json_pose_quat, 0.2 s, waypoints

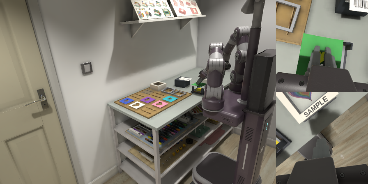R 270 -373 914, 9 -5 -99, -48 -88 -1, 0. L 376 -157 896, 56 4 -83, 6 -100 0, 12. Base. Camera -432 1190 1445, 72 -58 -37, -65 -75 -8
{"right": {"position": [0.270, -0.373, 0.914], "rotation": [0.010, 0.967, -0.248, 0.051], "gripper": 0.000}, "left": {"position": [0.376, -0.157, 0.896], "rotation": [0.010, -0.955, -0.028, -0.296], "gripper": 0.012}, "base": [0.000, 0.000, 0.000]}

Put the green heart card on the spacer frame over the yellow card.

{"left": {"position": [0.374, -0.159, 0.896], "rotation": [0.009, -0.955, -0.028, -0.295], "gripper": 0.014}}
